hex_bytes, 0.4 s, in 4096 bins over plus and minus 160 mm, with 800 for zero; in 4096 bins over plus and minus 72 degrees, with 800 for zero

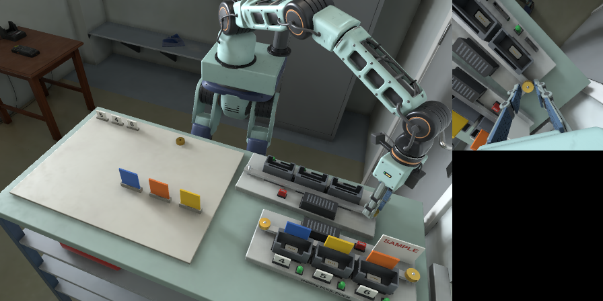R 413 673 505, 0 100 0, 80 0 60, 34. Base. Camera 1616, 3 70 72, 100 -5 0

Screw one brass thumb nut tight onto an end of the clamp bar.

8008027FF802806278C12800800800
